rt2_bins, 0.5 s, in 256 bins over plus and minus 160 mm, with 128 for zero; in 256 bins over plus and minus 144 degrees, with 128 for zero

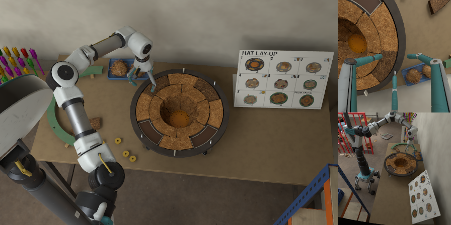R 112 -762 159, 0 0 -100, 82 -57 0, 85, tips 0 -49 199, 42 25 200, -42 24 199. Base. Camera -336 156 1748, 17 -44 -88, -95 -31 -2

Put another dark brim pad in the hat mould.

0 204 201 106 128 128 125 130 128 128 128 128 128 128 128 128 128 128 128 128
